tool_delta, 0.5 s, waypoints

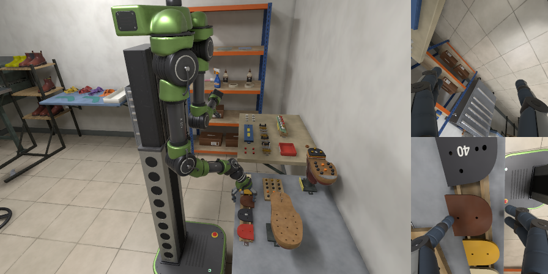R 188 915 924, 6 100 -1, -98 6 17, 91, tips 0 -55 145, 12 53 146, -12 53 146. L 21 698 1534, 6 88 48, -79 33 -51, 126, tips 0 75 145, 12 -74 147, -12 -74 147. Base. Camera 1703, -2 48 88, 100 3 0

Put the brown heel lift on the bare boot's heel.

R500499498493500500501t500500500i500500500m500500500 L500500500500500500500 B500500500
